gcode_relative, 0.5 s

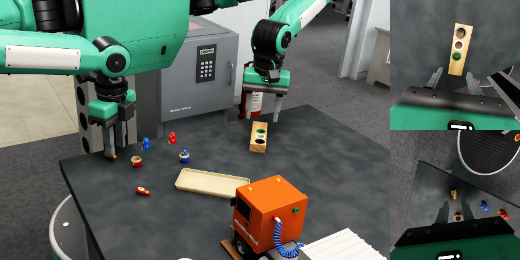R 379 -208 38, 0 0 -100, -46 89 0, 30. L 461 171 49, -1 1 -100, -74 -68 0, 59. Camera 1129 -556 517, -70 54 -47, 59 81 4

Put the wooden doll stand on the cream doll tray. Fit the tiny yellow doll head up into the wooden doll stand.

T1 G91 G1 X-1.2 Y-0.7 Z-21.6 A-0.5 B0.1 C0.6 S30.1
T2 G91 G1 X-0.3 Y-0.7 Z-22.9 A-0.5 B-0.4 C0.5 S58.8
